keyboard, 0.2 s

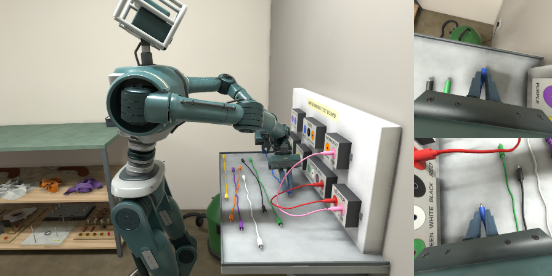R 274 473 900, 3 86 -51, -100 0 -5, 11. L 273 464 1284, 6 85 52, 100 -1 -10, 11. Base. Camera 507, -1 29 96, 100 4 0

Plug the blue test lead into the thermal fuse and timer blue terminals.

R> a9 r26 w1 q6 l1 x11 L> a4 r22 s2 k1 e6 x11
